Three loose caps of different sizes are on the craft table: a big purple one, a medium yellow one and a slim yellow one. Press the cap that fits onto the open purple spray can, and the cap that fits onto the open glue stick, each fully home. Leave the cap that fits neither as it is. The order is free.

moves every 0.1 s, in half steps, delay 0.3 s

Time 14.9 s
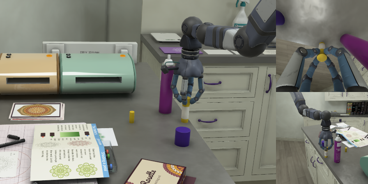C519 R548630623500600500535499594023t500480646i519500647m500520646r480501647e581564565

Rt500493500i508500500m500507500r493500500
Rt500490500i510500500m500510500r491499500
Rt500494500i507500500m500506500r494499500
Rt500497501
Rt500500501m500500501
hold
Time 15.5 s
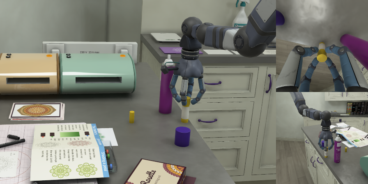C519 R548630623500600500535500594036t500474646i526500646m500526646r474501646e581564565

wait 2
R500484500t500498500i502500501m500502500r498500501
R499470498502500500500t500495500i505500501m500505500r495500501
R496464491511496507500t500491500i509500500m500509500r491500500
R495468480522490512500t500490500i511500500m500511500r489500500
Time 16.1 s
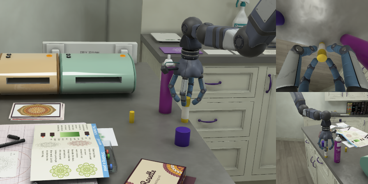C519 R548630623500600500535500594042t500471647i529500646m500529647r471500646e581564565

R495476464527488515500t500490500i510500500m500510500r490500500
R495486447529486517500
R495498422527484517500
R495506402525484516500
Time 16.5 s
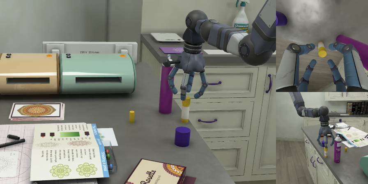C519 R546623620494599511531491595061t500461647i538500647m500538647r462500647e584568559

R494510391520482517500
R495510394517480515500
R495508412510482511500
R494508433504488507500
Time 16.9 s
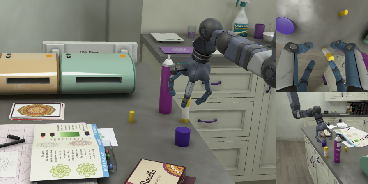C519 R545622603479594529522476595070t500456647i543500647m500543647r457500647e595577537

R491506444503490505500
R495506445503490505500
R497506452503490503500
R499506461501492502500
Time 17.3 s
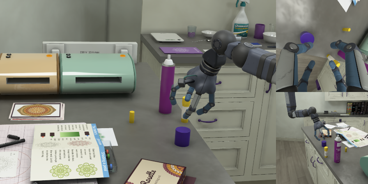C519 R544623586469590532513471595071t500456647i543500647m500543647r457500647e608578520

R498504475
R498500485500498502500
R498500493500498500500
hold
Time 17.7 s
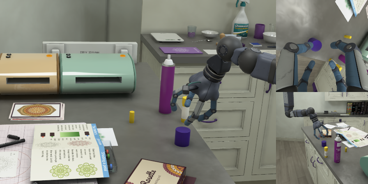C519 R544624577465588531507470595071t500456647i543500647m500543647r457500647e615577514

hold
hold
R497508503497500497500t500502500i498500500m500498500r502500500
R492516506494500492500t500505499i493500499m500493499r507500499
R489522510489500487500t500502500i499500500m500499500r501500500
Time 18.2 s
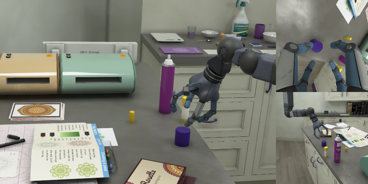C519 R543624575465588531506470595071t500456647i543500647m500543647r457500647e617577514

R488526507484500482500
R490530508481500477500t500502500i499500500m500498500r501500500
R494534509480500474500t500503499i495500499m500495499r505500499
R496536507478502472500t500510497i484500496m500484496r516500496
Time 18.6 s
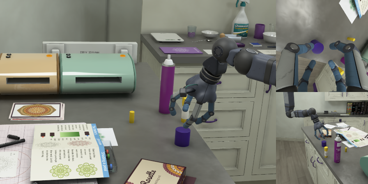C519 R542628576469592526505474596064t500460646i539500646m500539646r461500647e612578517

R495536503478502472500t500502500i499500500m500499500r501500500
R496534501481500477500t500505499i493500498m500493498r507500498
R498532500485500484500t500497502i507500502m500506502r493500502
R500526500492500492500t500500501i500500501m500499501r501500501
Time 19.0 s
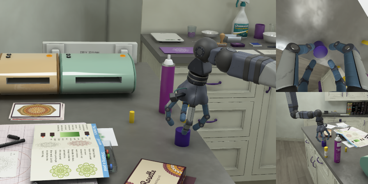C519 R541635578487598512501488599055t500463645i535500645m500535646r465500646e600578527

R500518500t500502501i499500502m500499502r502500502
R502510500t500504501
R502504500500500500500t500505500i496500500m500495500r505500500
R500502500t500505500i495500500m500495500r506500500
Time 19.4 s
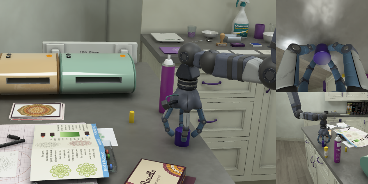C519 R541642578500600501501499600053t500464646i534500646m500534646r466500646e592577534

Rt500506500i495500500m500494500r506500500
Rt500504499i494500498m500494498r507500498
Rt500515493i478500490m500478490r523500489
Rt500525486i464500479m500464478r536500478
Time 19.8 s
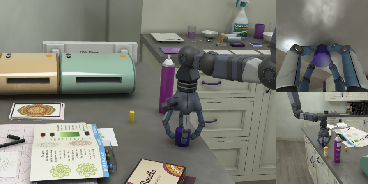C519 R541643578500600501501499600045t500469647i531500647m500530647r470500647e592577534

Rt500529483i460501474m501460474r541500473
Rt500528485i460501476
Rt500527485i461501476r539498475
hold
R500492500
R500478500
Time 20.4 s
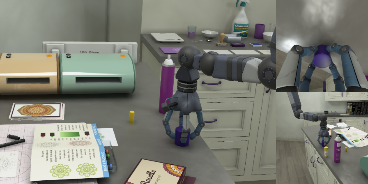C519 R541644578500600501501499600039t500473646i528499646m500527646r473501646e592577534

R498462508503502505500
R494444525511504513500
R492432541518506519500
R491430553523508522500
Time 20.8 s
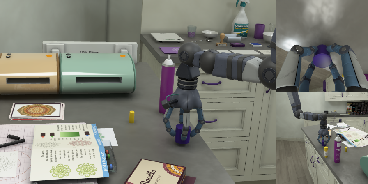C519 R541640578500600501501499600039t500472646i528499646m500527646r473501646e592577534

R491430560523510524500
R494426566523510522500
R493422570522512518500
R494422573517512515500
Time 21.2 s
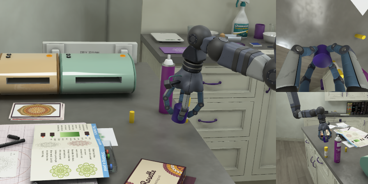C519 R539626588485598515507486599039t500472646i528499646m500527646r473501646e595578533

R492422572512510509500
R492422574507510506500i461502477
R491424576503512503500
R491426578500512500500
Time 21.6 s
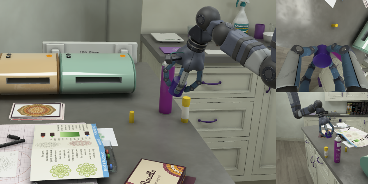C519 R537609603475592530518474595039t500472646i528499646m500527646r473501646e594577536

R490432582495512497500
R486444589488512491500
R487458587483510487500
R489474576482508489500
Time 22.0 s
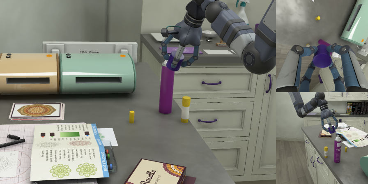C519 R535592620476591534526473593039t500473646i528500646m499527646r473501646e585572550

R492490556484508490500
R495498536487506493500
R499500520493502496500
R500500508497500497500
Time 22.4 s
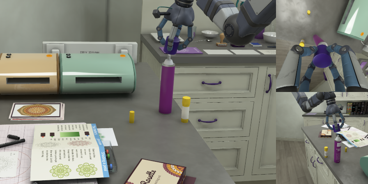C519 R533585637486596523531482593039t500473646i528500646m499527646r473501646e574557571

R499500504
Ri461503477r539497475
R500500500500500500500
R500500500
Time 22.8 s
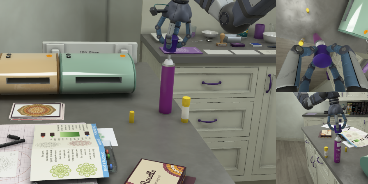C519 R533585641489598518532486594039t500473646i528500646m499527646r473501646e571551578

hold
R500504500498500500500
R500510502497500497500
R497516503493500496500
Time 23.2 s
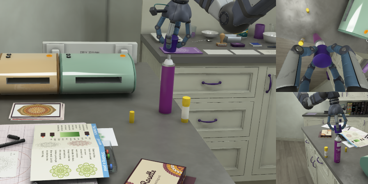C519 R533585641489598518532486594039t500473646i528500646m499527646r473501646e571550578

R497524505487500493500
R497528505484500490500
R496526507482500489500
R497524505486500490500
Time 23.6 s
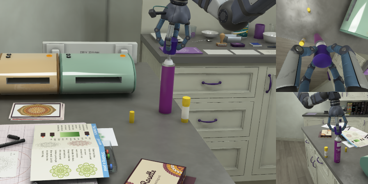C519 R532587642492599514532490594039t500473646i528500646m499527646r473501646e571549579

R499518504491500494500
R500516500495500497500
R500512502
R500510500
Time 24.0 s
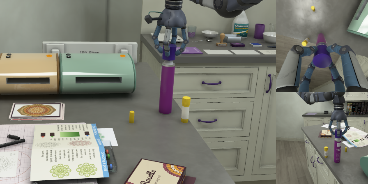C519 R532593643500600502532498595039t500473646i528500646m499527646r473501646e567540584

R500504500
hold
hold
R500506500
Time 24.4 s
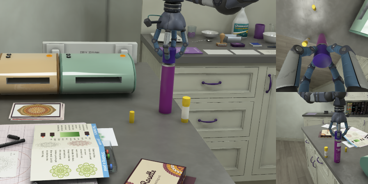C519 R532596643500600501532499595039t500473646i528500646m499527646r473501646e567538586

R500510500
R500512498
R503514497t500526486i461502477m503460474r540498474
R503518495
R504522493
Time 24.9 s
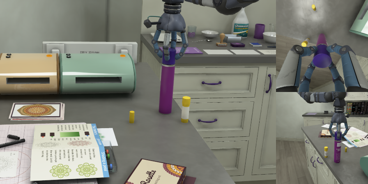C519 R532597643500600501532499595039t500473646i528500646m499527646r473501646e567538586

R504526491498500500500
R505530489t500527485i461500476m501461476r539499475
hold
hold
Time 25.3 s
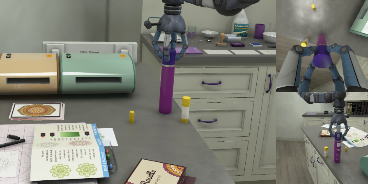C519 R532597643500600501532499595039t500472646i528500646m499527646r473501646e567539585

R504514493
R501498496
R500492498
R498488501
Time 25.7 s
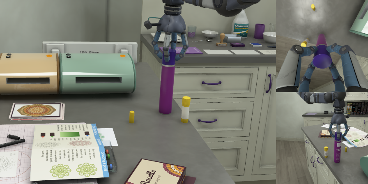C519 R532598643500600501532499595039t500473645i528500645m499527646r473501645e567540585

hold
hold
hold
hold
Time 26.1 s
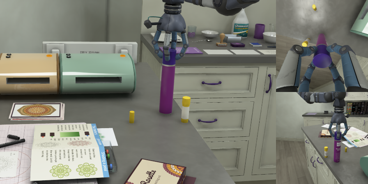C519 R532596642500600500532500595039t500472645i528499645m499527646r473501646e567539585

R500502500
R500506500t500521490i469501484m500469483r531499483
R500506500t500507497i489500496m500489496r512500496
R500504502t500499500i499500500m500500501r500500501
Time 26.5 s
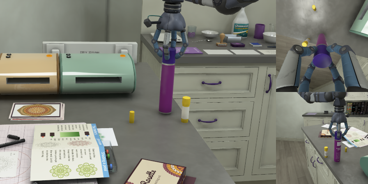C519 R532596643500600500532500595039t500472645i528499645m499527646r473501646e567538586

Ri501500500m500501500r500501500
Rr500500499
Rt500500499i500500499m500500499r500500499
Rt500498499i502500499m500502499r498500499
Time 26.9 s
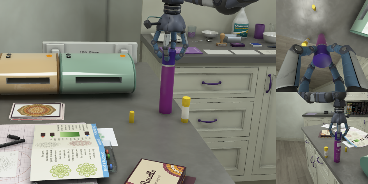C519 R532597643500600500532499595042t500470646i530499646m499529647r471501647e567538586

Rt500493500i507500500m501508500r492500500
Rt500491501i508500500m501510500r490499500
Ri506501501m501507501r493499501
Rt500498501
R500498500t500498501i503500501m500503501r497500501
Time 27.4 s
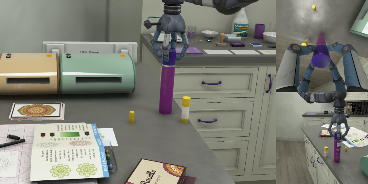C519 R532597643500600500532500595052t500466645i534499646m499534646r466501646e567538586

R500486500t500495500i506500500m500506500r494500500
R500470500t500491500i509500500m500509500r491500500
R500460498505500503500t500489500i511500500m500511500r489500500
R501458494513500507500
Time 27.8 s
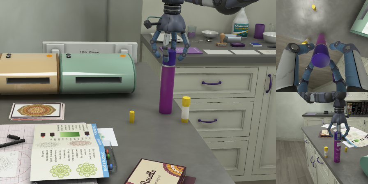C519 R532597643500600500532500595063t500460647i539500647m500540647r460500647e567538586

R507472487518500511500
R511484482523500514500
R517492473525500516500
R518490467525500516500
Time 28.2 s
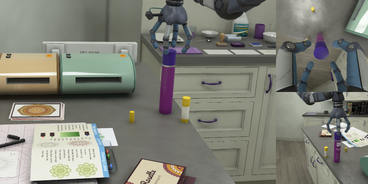C519 R532588642496600507532495595085t500449647i550500647m500550647r450500647e568542584

R524488461527500515500
R528486453527500515500
R534486447527500517500
R533486449527500517500
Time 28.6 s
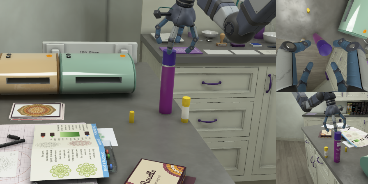C519 R535586638486596523533483593087t500449647i551500647m500551647r449500647e574556573

R527490457520500511500
R517492471513500507500
R507494487
hold
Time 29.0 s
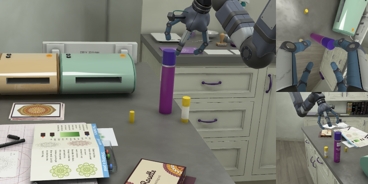C519 R542582626474586544537467587087t500449647i551500647m500551647r449500647e584570556

R500500502500500500500
hold
R500500500
hold
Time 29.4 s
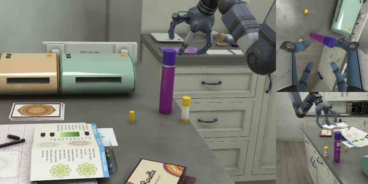C519 R543581624472584547537464586087t500449647i551500647m500551647r449500647e588572551

hold
hold
hold
hold
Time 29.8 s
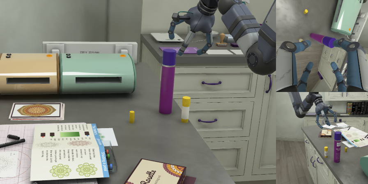C519 R544581624472584547537465586087t500449647i551500647m500551647r449500647e588572551

hold
hold
hold
hold
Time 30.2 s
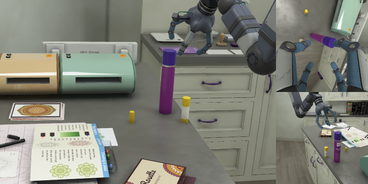C519 R543581624472584547537465586087t500449647i551500647m500551647r449500647e588572551

done
